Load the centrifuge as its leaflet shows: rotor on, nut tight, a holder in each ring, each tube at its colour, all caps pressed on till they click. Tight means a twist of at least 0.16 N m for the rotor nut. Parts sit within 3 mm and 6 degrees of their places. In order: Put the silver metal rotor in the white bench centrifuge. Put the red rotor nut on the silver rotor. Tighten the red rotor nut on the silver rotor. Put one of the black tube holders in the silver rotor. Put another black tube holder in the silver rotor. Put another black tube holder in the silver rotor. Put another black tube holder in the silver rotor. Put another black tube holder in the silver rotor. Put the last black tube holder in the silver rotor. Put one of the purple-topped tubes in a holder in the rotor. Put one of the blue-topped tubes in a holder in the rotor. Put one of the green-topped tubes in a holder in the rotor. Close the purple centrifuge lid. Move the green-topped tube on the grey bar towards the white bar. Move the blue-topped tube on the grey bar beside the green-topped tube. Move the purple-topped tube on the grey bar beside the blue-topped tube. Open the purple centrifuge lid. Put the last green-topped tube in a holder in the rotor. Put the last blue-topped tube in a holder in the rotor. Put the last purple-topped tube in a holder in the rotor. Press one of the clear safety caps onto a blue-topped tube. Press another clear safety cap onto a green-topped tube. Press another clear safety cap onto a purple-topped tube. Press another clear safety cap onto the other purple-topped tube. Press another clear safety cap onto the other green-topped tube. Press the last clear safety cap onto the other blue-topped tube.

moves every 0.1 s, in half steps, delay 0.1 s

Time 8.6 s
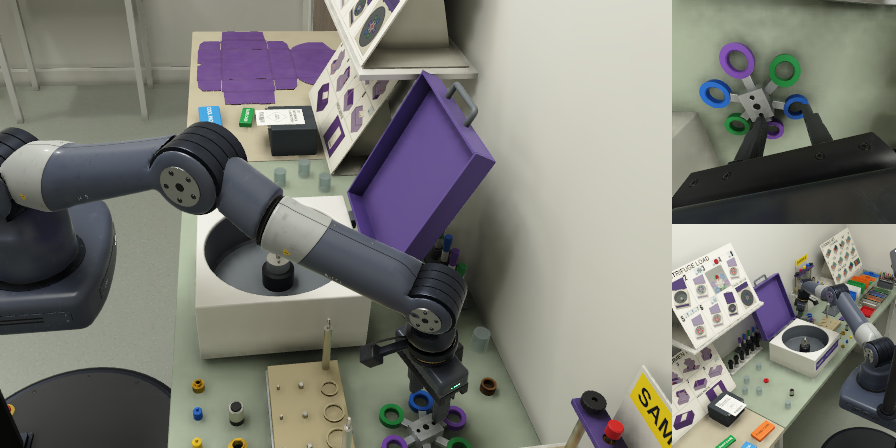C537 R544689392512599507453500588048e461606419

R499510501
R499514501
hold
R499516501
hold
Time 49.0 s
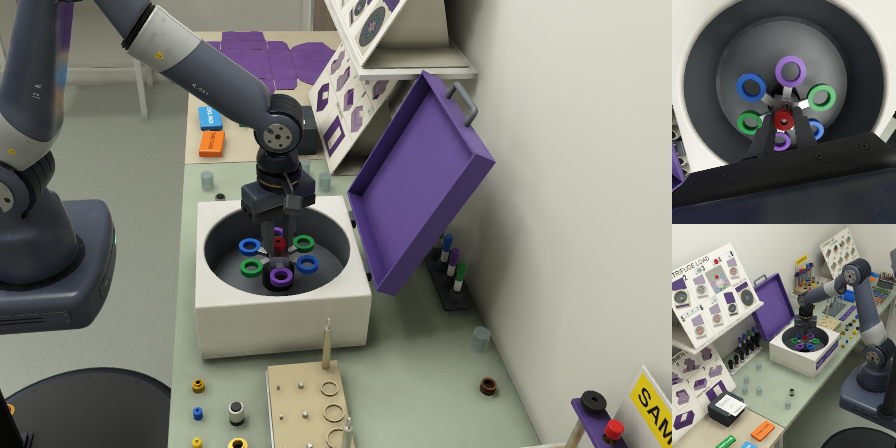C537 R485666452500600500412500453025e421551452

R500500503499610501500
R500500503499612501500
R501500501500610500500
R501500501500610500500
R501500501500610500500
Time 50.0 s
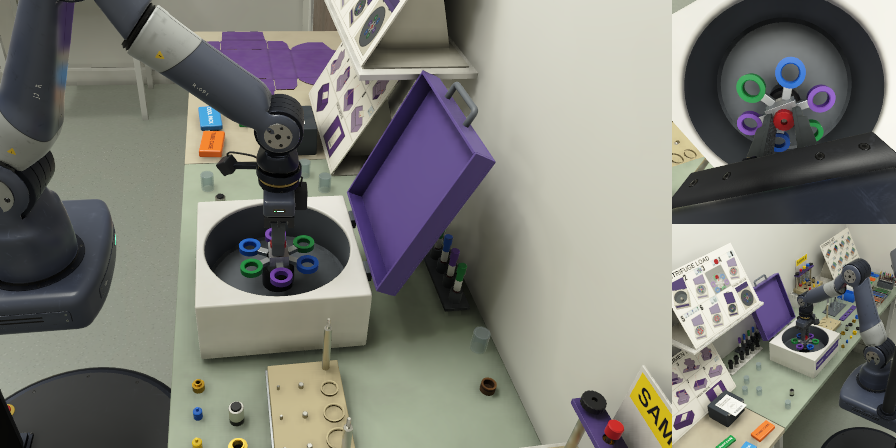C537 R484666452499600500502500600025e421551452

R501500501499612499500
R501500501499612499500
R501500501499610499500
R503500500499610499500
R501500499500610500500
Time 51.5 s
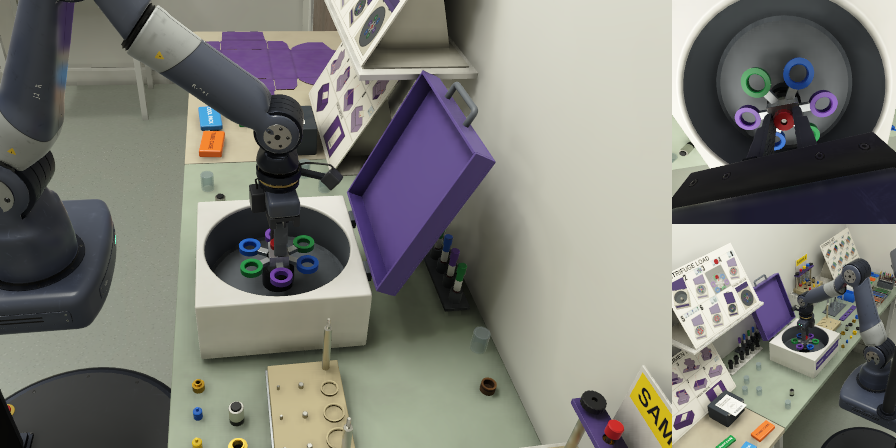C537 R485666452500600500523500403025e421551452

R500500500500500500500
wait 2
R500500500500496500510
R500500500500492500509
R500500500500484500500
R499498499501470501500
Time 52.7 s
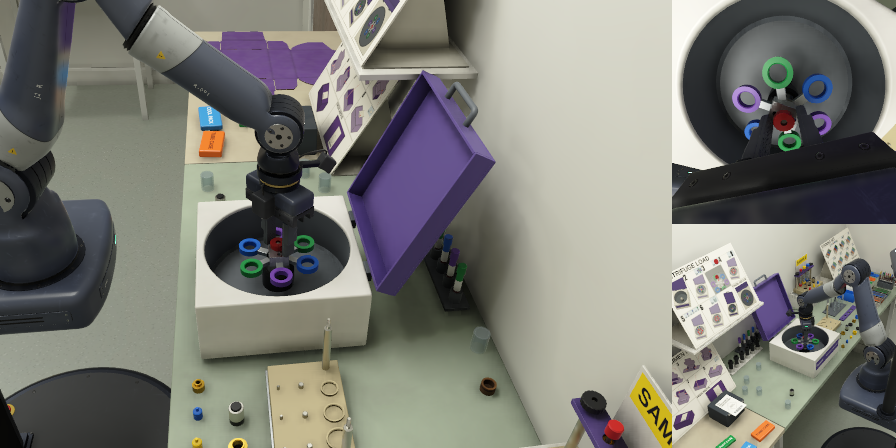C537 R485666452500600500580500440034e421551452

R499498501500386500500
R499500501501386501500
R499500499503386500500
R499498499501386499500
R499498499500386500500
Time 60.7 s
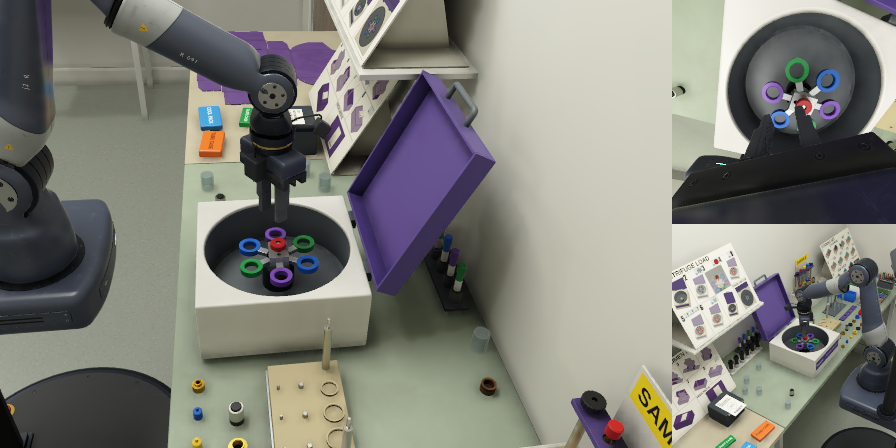C537 R482653462500600500568500427031e411547455

R532526613512498487500
R548536614522494479500
R555540615529492475500
R560542615533492470500
R566540612535492467500
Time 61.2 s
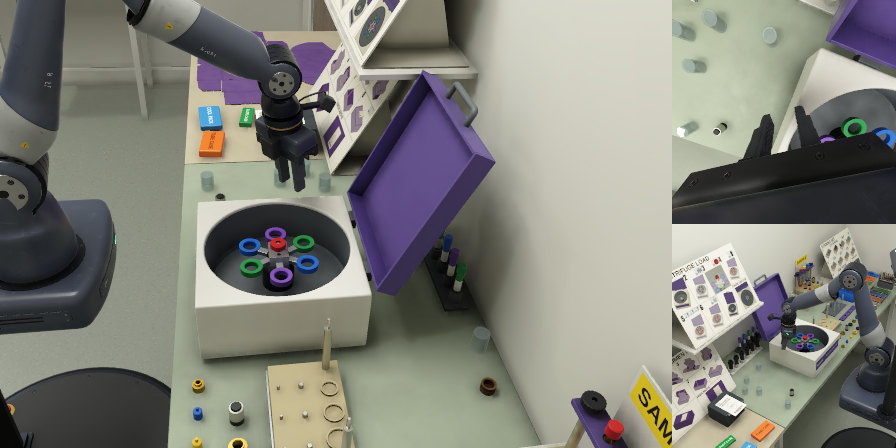C537 R490660494514598514571500430031e418551464

R573534607538492467500
R584530601538492467500
R597518586534494469500
R607508573531494472500
R603506559527494476500
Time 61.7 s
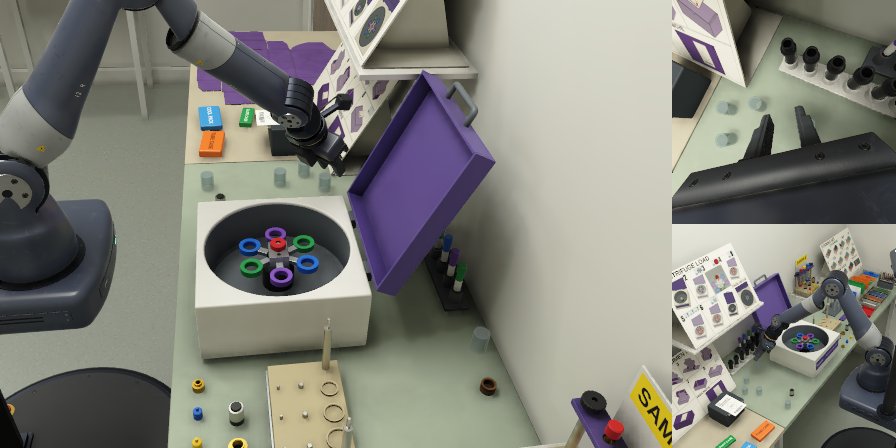C537 R512669523538581545576500436031e433562474

R590508547520496483500
R561510531512498490500
R535512518
R515506508
R503502500
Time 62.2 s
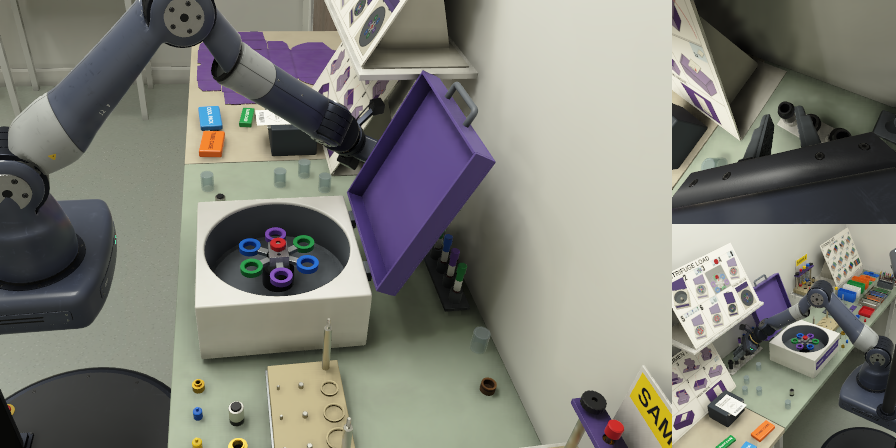C537 R531672535545568558579500438031e446575478

hold
R500498494501500499500
R500498497
hold
hold
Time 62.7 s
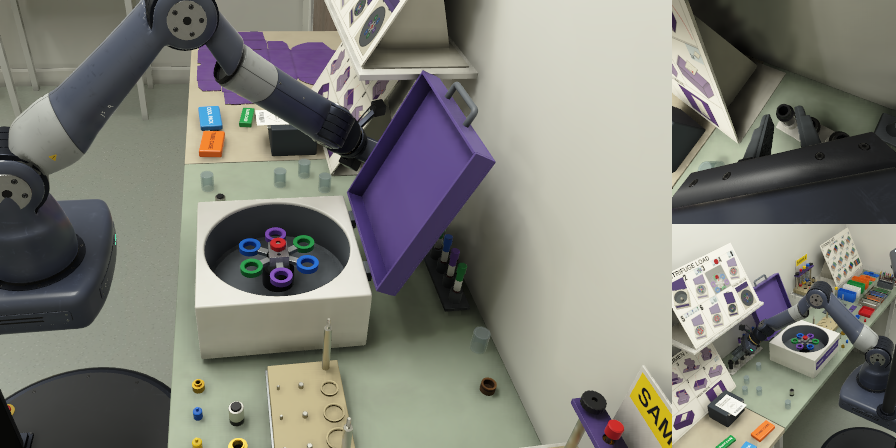C537 R532672535546567559579500438031e446576478

hold
R498496496
hold
R499496499
hold
hold
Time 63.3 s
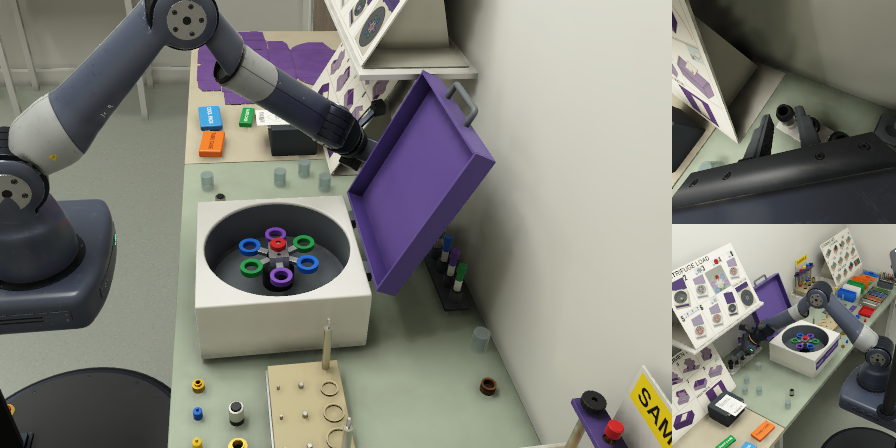C537 R532672535546567558579500438031e446576478

hold
R500502503
R503508508
R509516514
R512520516
R511516515
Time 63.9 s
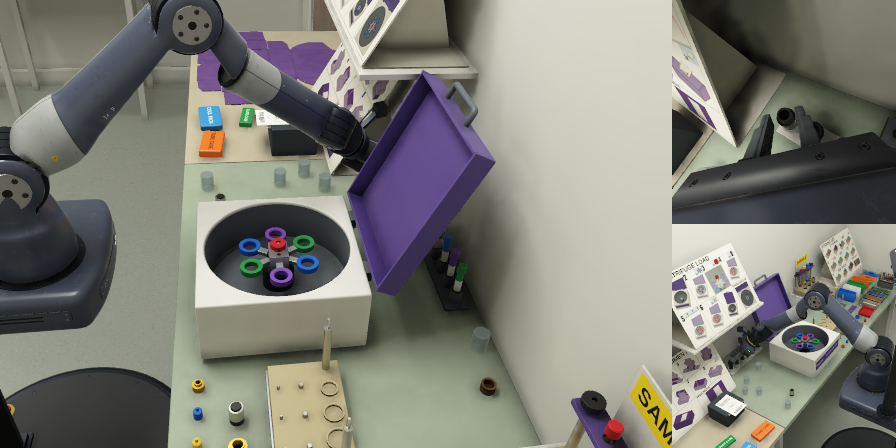C537 R534675538546567558579500438031e448578479

R505510510
R502502504
hold
hold
R499498499500500500483
hold
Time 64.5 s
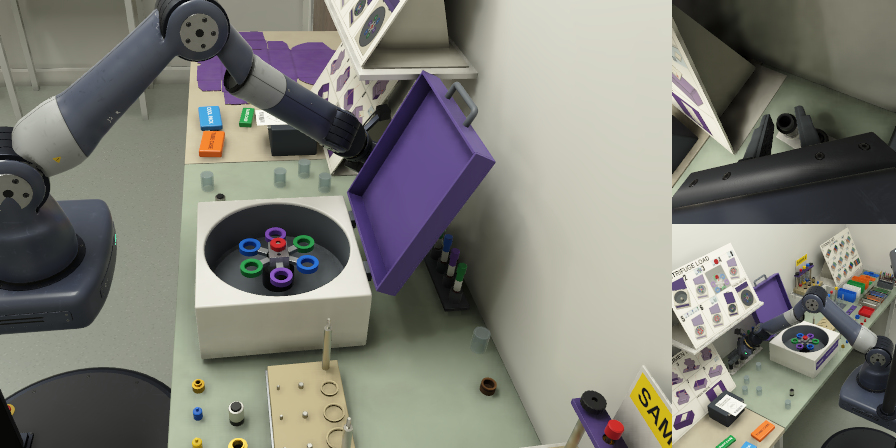C537 R535677540546567558579500438031e449581481

hold
R497498497
hold
R497498497500500500493
R499498499500500500504
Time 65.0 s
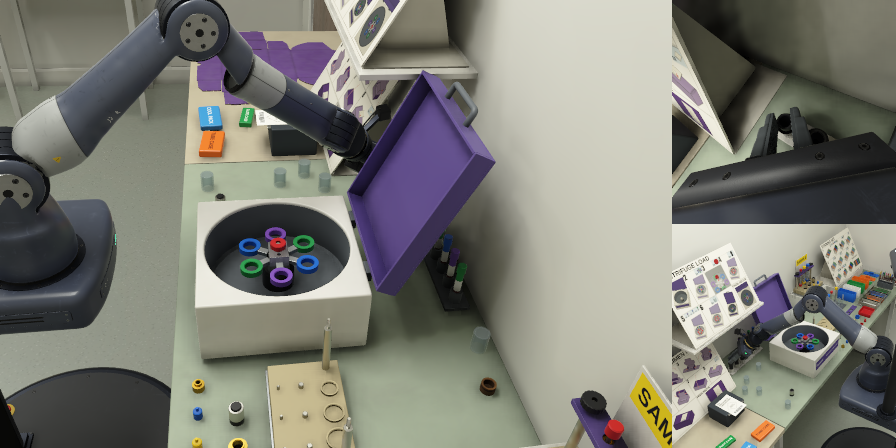C537 R535677540546567558579500438020e449581481

hold
hold
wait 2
R499482499
R497466497
R490452493
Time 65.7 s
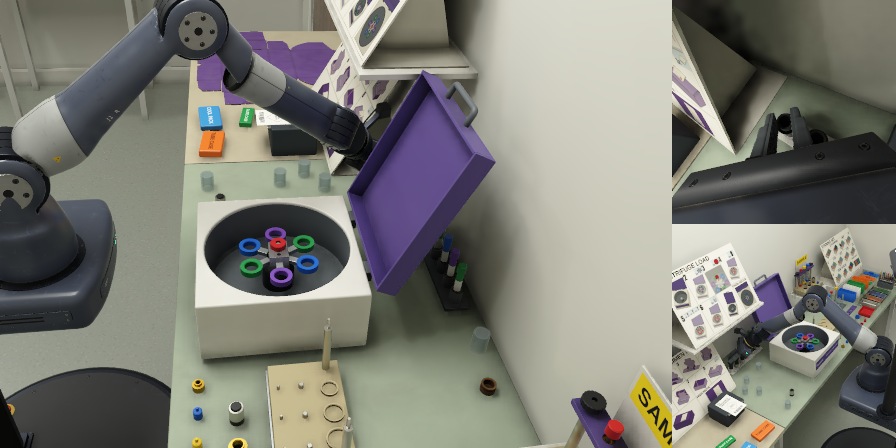C537 R535675540546567558579500438020e449581481

R478448485
R451454471
R422464455
R404472448
R398476445
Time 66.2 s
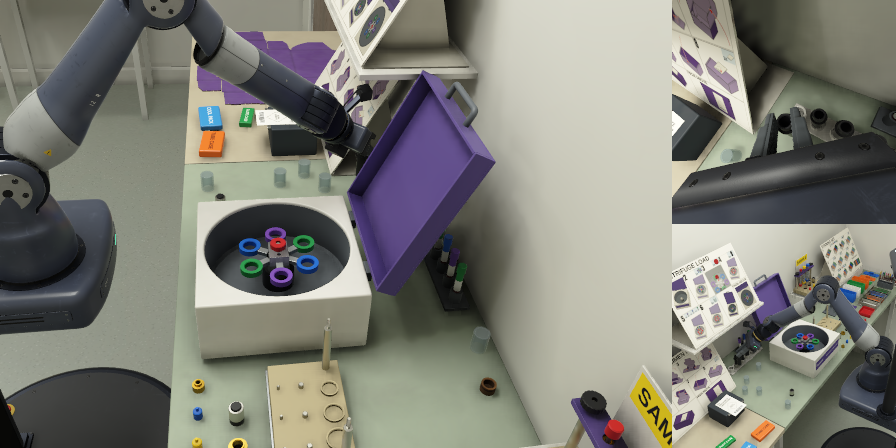C537 R522664533546567558579500438020e439568476

R398476442
R399474438
R409470431
R421464420
R443456408
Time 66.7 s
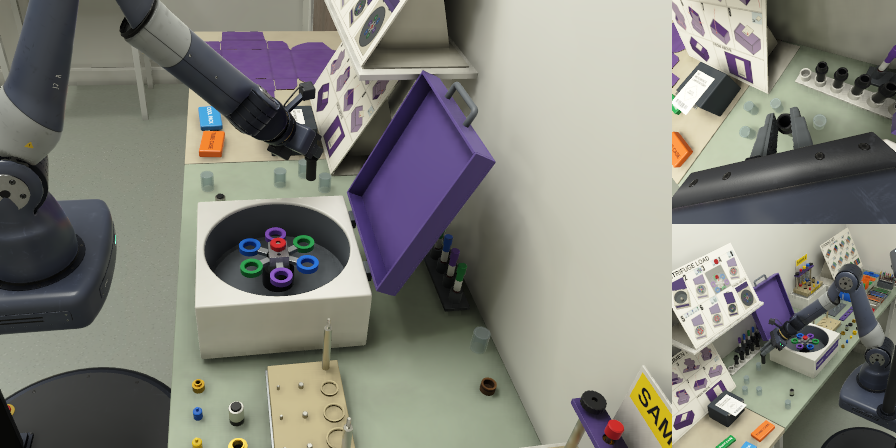C537 R496656516546567558579500438020e420552466

R467452400
R494448397
R514448396
R528450395
R531454395
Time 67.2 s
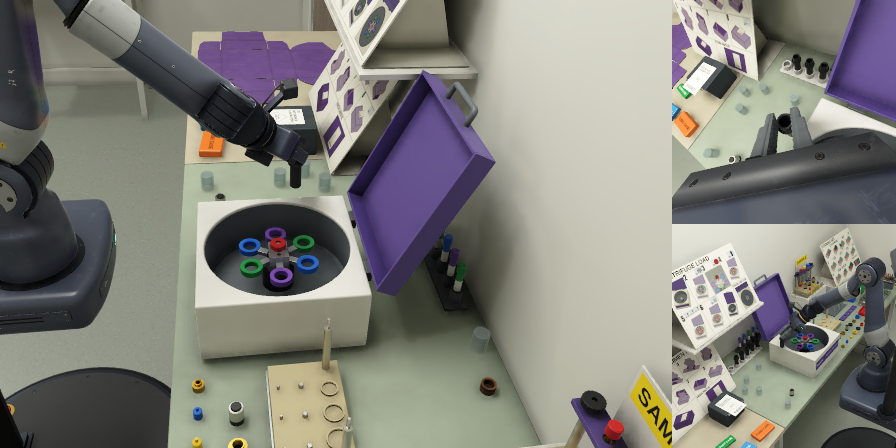C537 R492643489546567559579500438020e404545453

R530462392
R526478388
R516506393
R507534403
R501552419
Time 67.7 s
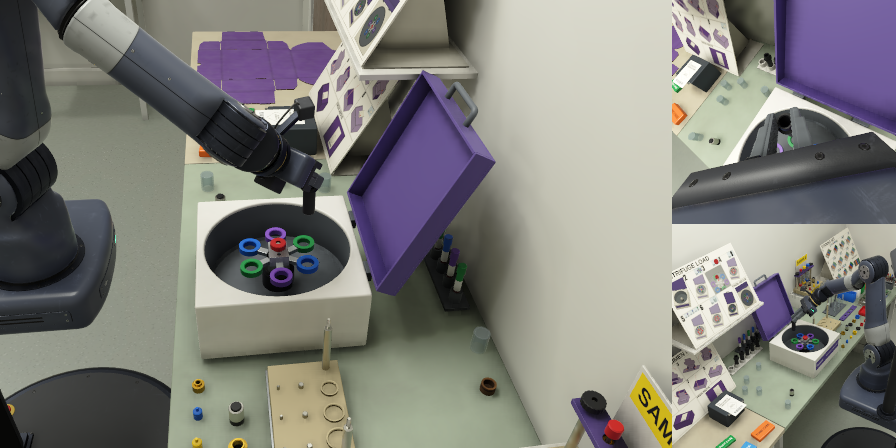C537 R498638459546567558579500439020e406546445

R497558441
R497548468
R498532487
R500514497
R499504499
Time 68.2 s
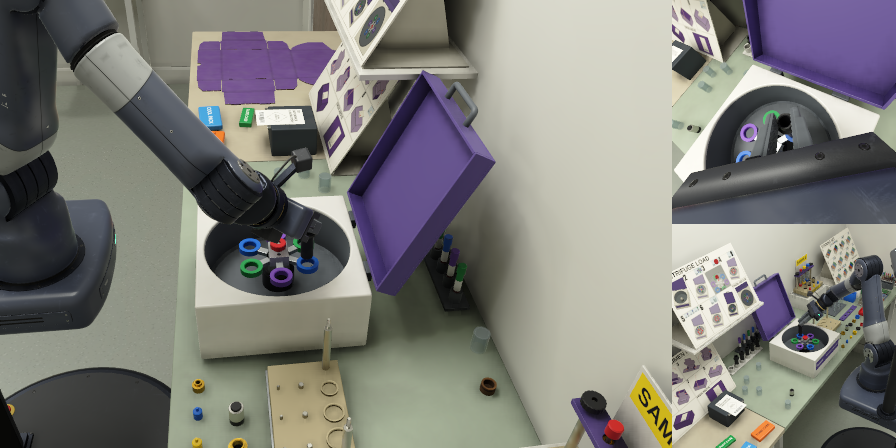C537 R498650448546567558579500438020e416550437

hold
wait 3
R500500503
hold
hold
hold
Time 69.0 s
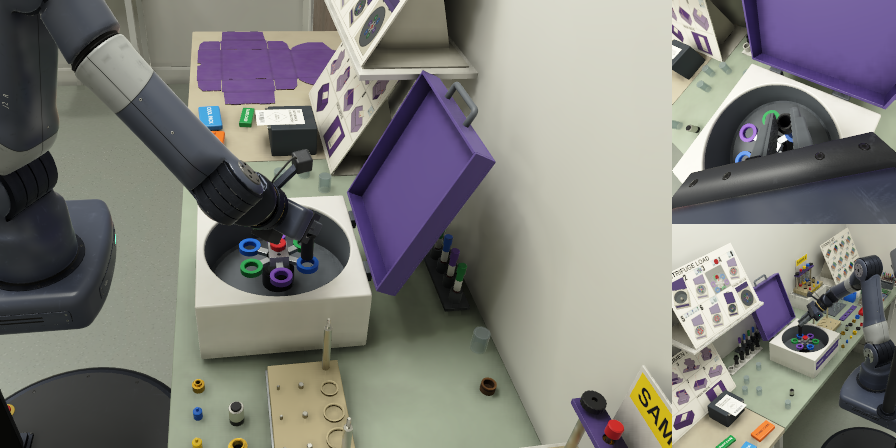C537 R498651448546567558579500438020e416550437

R501502499
R501508499
R501510499
R499512499
R499512499
R500512500
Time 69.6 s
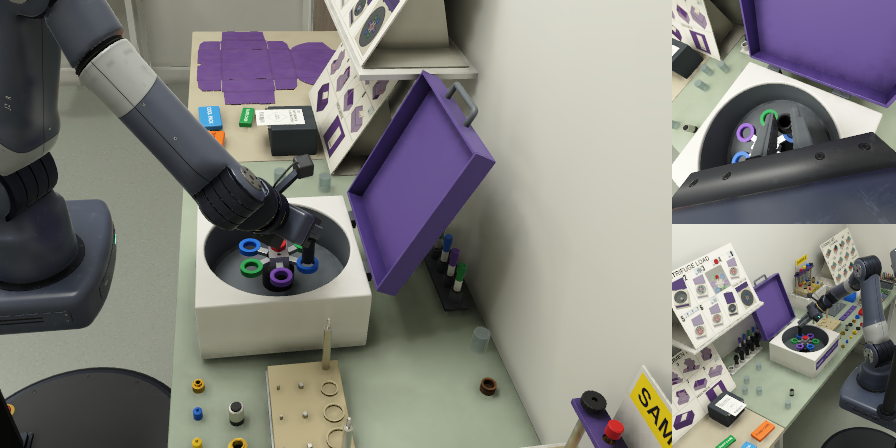C537 R498653448546567558579500438020e418551436

hold
hold
hold
R497516500
R497534500
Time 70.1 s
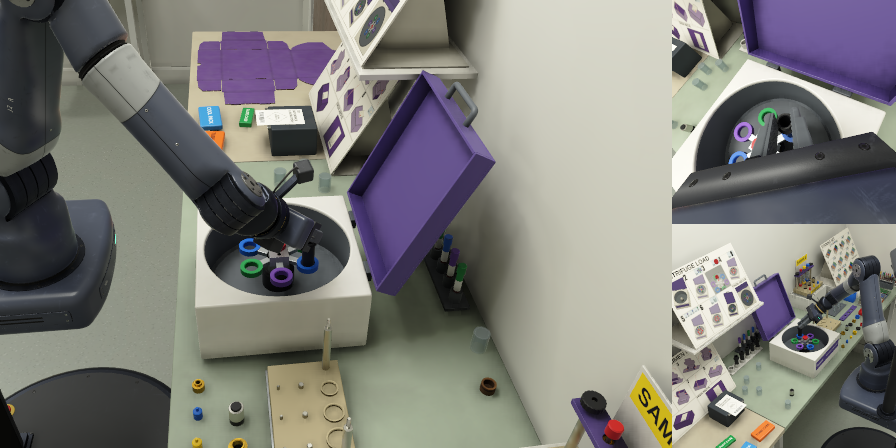C537 R498655448546567558579500438020e419552436

R500540500
R500536500
R499528501
R497518500
R499510499
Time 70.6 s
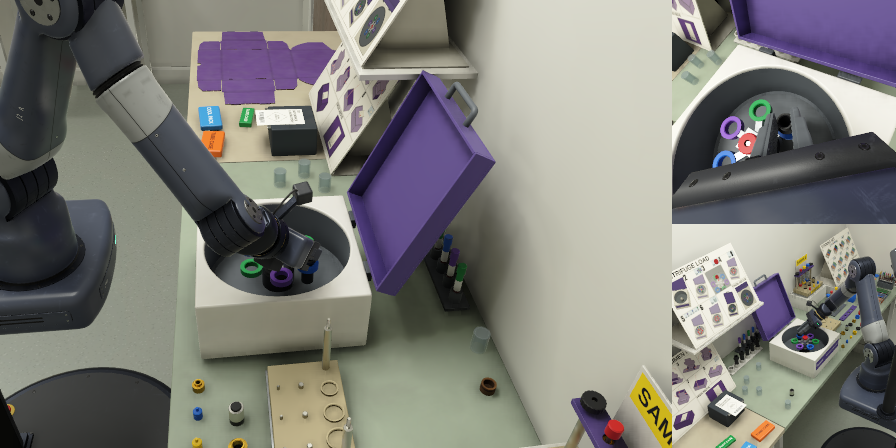C537 R498664448546567558579500438020e426556433

R500504500500500500510
R500500500500500500509
hold
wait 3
R496492499
R497484500501500501500
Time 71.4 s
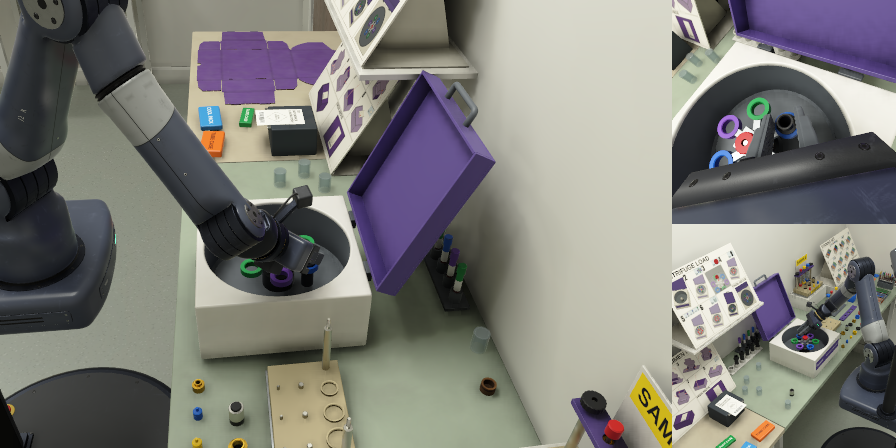C537 R498666448546567558579500438029e427557433

R511484521
R526488548500500500504
R529488578500502500500
R523486599
R505484610500504500500
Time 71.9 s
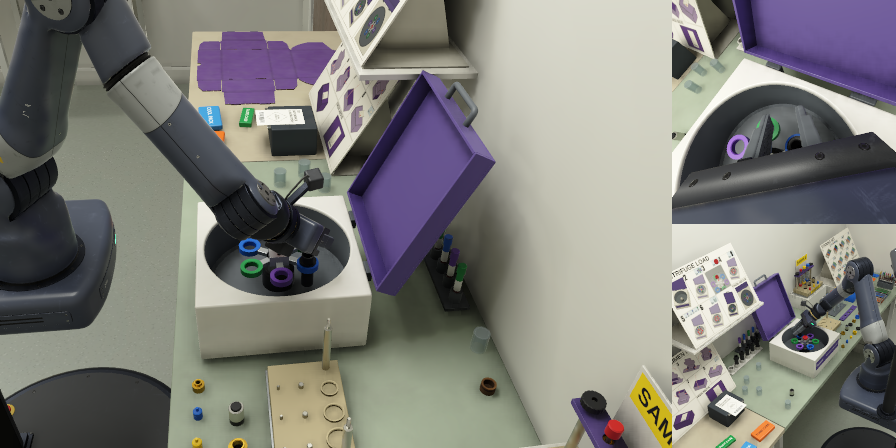C537 R503662458546567558578501438033e426555439

R490482615501506499500
R480482614501508499500
R478484610500508500500
R475484613500508500500
R478486610500508500500
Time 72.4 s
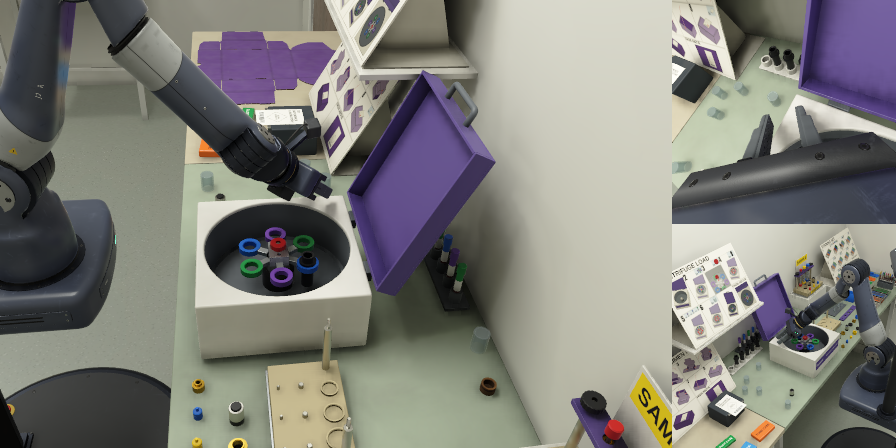C537 R501658490549567556575501433033e421551454

R495490606501508499500
R516502601501508499500
R546518583500508500500
R573530559500506500500
R594540534500506500500
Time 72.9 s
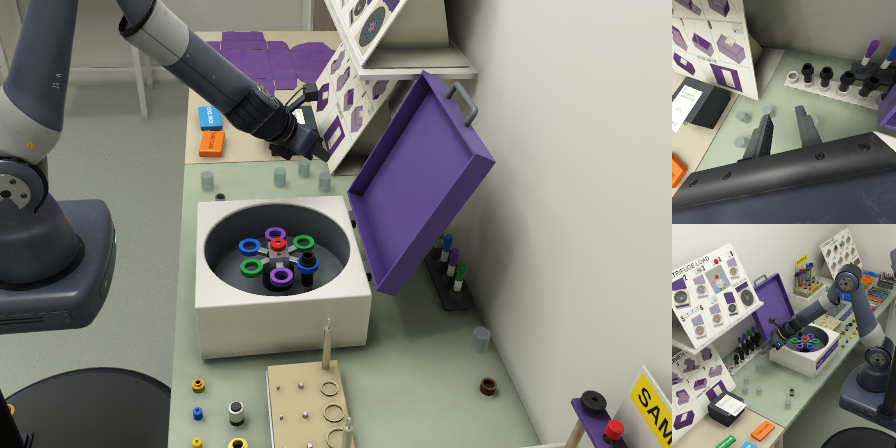C537 R503658518554567551569500428033e422553468

R603544515
R595540506501502499500
R578534503
R554524503
R531516501
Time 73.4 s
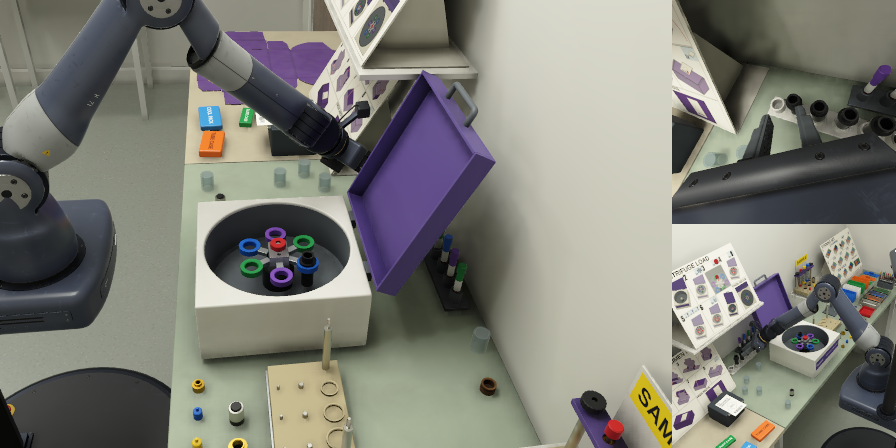C537 R528669524555567550567501426033e441568475

R514506499
hold
hold
hold
hold
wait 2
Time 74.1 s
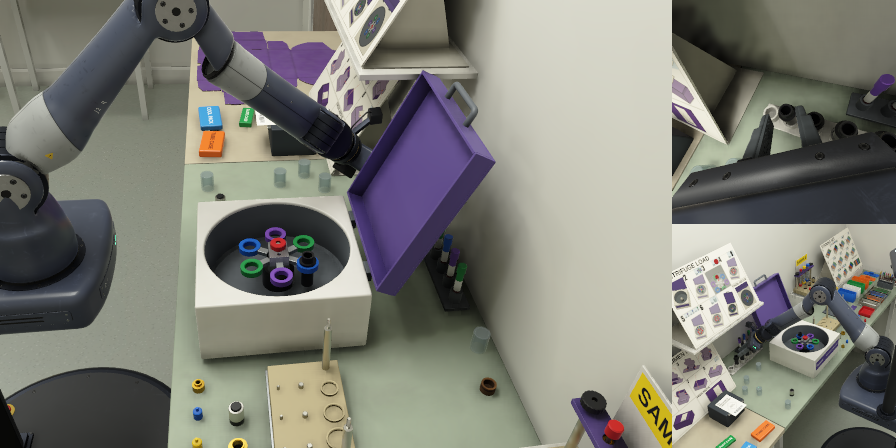C537 R532672525555567550567500425033e444572475

R497498497
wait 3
R504502501
R509508505
R515518511
R519522515
